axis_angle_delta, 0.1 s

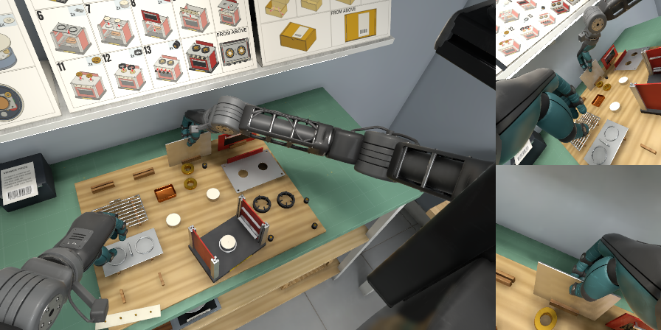R 696 -30 97, 9 25 -96, 99 -10 7, 0, tips 15 39 125, 23 54 125, 6 53 126, -10 40 63. L 435 251 210, 20 -17 -96, -74 62 -26, 15, tips 15 -32 124, 24 -62 125, 7 -62 125, -10 -40 66. Base. Camera 113 222 798, 48 -39 -79, -55 -83 9

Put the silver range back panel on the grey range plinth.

right position: 0.0 0.0 1.4; gripper: 0.1; thumb: 0.0 0.6 -0.2; index: 0.0 -0.2 -0.1; middle: 0.0 -0.3 -0.2; ring: 0.0 0.1 -0.1
left position: 0.0 0.0 0.0; gripper: 1.6; thumb: 0.0 0.0 0.0; index: 0.0 0.1 0.0; middle: 0.0 0.0 0.0; ring: 0.0 0.0 0.0
base: 0.0 0.0 0.0
